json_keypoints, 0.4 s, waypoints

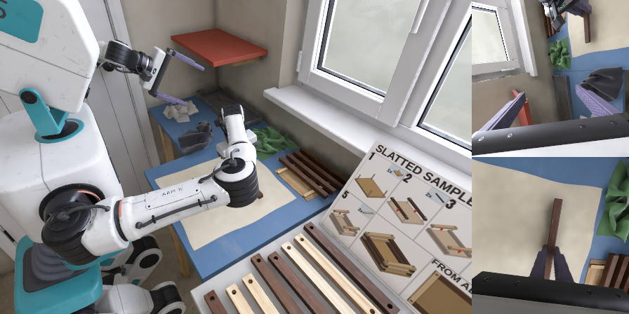R 529 -54 789, 12 -1 -99, 99 0 12, 17. L 478 201 1047, 82 0 -57, -57 0 -82, 128. Base. Camera 147 -648 1452, 40 66 -63, 85 -52 -1
{"right": {"points": [513.8, -53.5, 908.5, 510.3, -54.4, 787.2, 546.9, -54.2, 791.7]}, "left": {"points": [379.4, 201.2, 1115.6, 435.3, 201.4, 986.2, 520.1, 201.3, 1107.5]}, "base": [0.0, 0.0, 0.000]}

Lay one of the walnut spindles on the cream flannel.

{"right": {"points": [522.5, -54.6, 905.3, 518.5, -55.2, 784.9, 538.5, -55.1, 785.9]}, "left": {"points": [379.2, 201.0, 1115.8, 435.1, 201.3, 986.3, 520.0, 201.2, 1107.6]}, "base": [0.1, 0.0, 0.000]}
